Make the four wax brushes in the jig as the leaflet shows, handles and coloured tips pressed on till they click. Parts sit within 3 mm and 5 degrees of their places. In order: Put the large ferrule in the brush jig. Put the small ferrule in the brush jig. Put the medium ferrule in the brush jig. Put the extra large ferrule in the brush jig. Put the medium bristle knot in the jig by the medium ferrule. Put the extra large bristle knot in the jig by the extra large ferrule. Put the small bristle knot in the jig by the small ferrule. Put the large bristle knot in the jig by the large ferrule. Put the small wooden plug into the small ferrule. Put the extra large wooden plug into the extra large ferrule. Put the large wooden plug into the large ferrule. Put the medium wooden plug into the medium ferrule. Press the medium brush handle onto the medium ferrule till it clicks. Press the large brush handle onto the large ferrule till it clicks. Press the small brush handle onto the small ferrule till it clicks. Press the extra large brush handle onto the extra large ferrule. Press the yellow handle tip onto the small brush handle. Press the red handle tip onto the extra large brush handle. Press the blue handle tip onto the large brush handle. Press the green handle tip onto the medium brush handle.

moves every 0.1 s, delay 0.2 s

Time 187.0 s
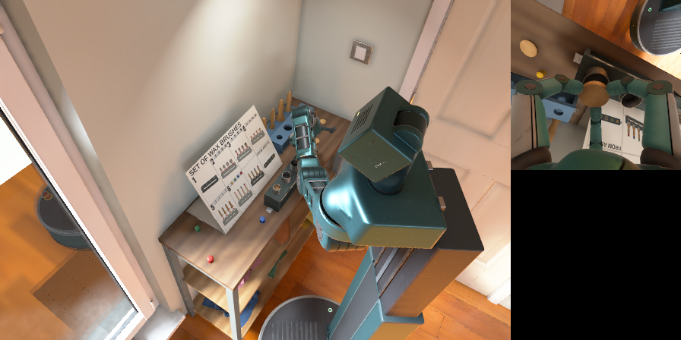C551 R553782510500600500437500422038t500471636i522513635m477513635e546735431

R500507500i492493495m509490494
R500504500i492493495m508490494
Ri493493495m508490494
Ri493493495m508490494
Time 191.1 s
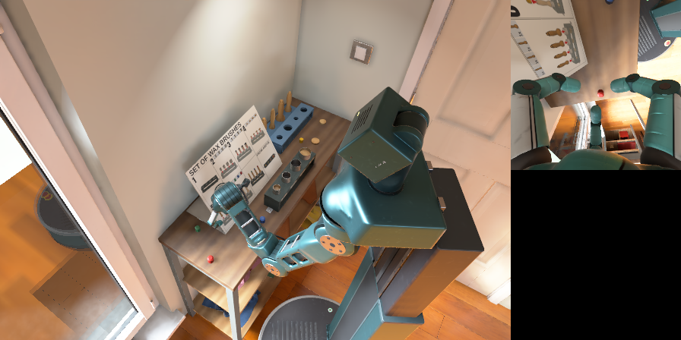C551 R473774416501600501529501404049t500467638i528516637m472516637e518765377

R489499487499496501500
hold
hold
hold
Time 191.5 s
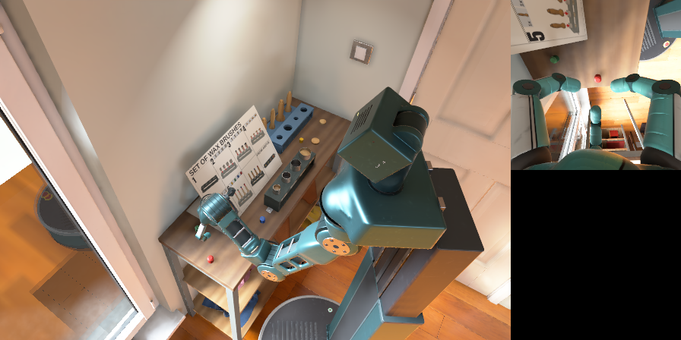C551 R467774410500600500536500407049t500467638i528516637m472516637e516764375

hold
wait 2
R500500501
hold
hold
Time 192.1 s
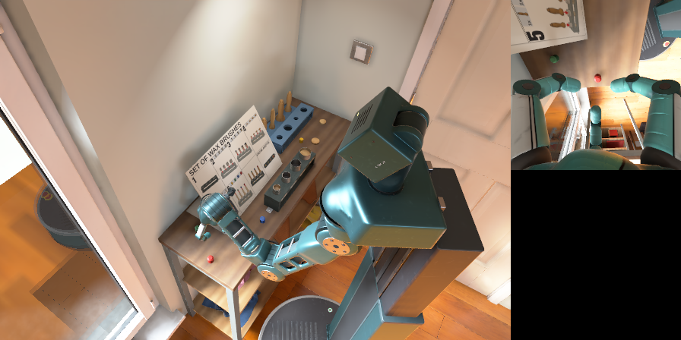C551 R468774410500600500536500407049t500467638i528516637m472516637e516764375

hold
B500500502
B500500508
B500500518
B500500529
R499500499 B500500539
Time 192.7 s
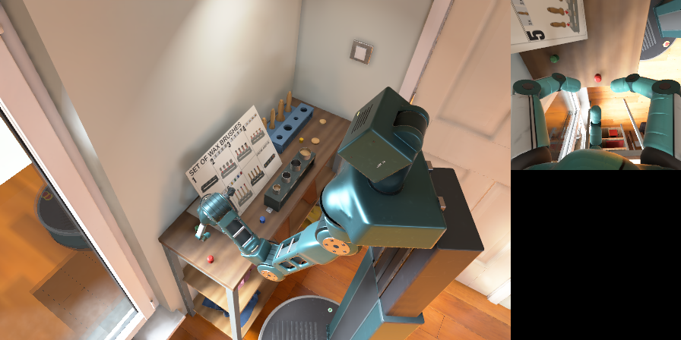C551 R467774409500600500537500407049t500467638i528516637m472516637e515764374

B500500548
R500500499 B500500556
R500500499 B500500564
B500500571
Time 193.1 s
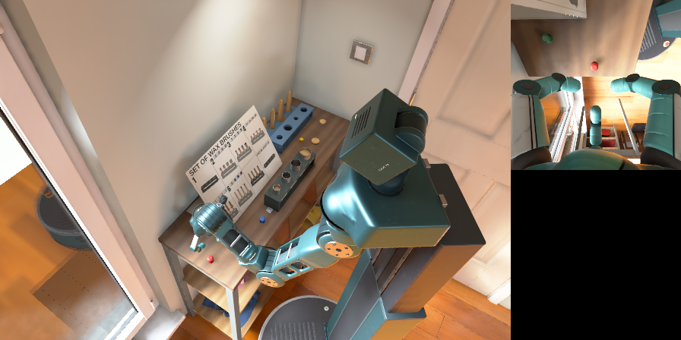C551 R462774396500600500548500412049t500467638i528516637m472516637e514764367

R500500499 B500500576
B500500580
B500500583
B500500586
